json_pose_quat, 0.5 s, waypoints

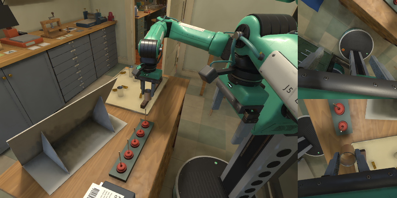R 504 -128 185, 0 0 -100, 91 -42 0, 36. L 332 209 330, 0 0 -100, 0 -100 0, 110. Base. Camera 556 487 614, -8 -80 -60, -100 7 3
{"right": {"position": [0.504, -0.128, 0.185], "rotation": [0.002, -0.844, -0.536, 0.000], "gripper": 0.036}, "left": {"position": [0.332, 0.209, 0.330], "rotation": [0.001, -1.000, 0.000, 0.001], "gripper": 0.110}, "base": [0.000, 0.000, 0.000]}

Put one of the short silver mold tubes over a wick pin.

{"right": {"position": [0.517, -0.078, 0.177], "rotation": [0.004, -0.844, -0.537, -0.002], "gripper": 0.026}, "left": {"position": [0.333, 0.209, 0.330]}}
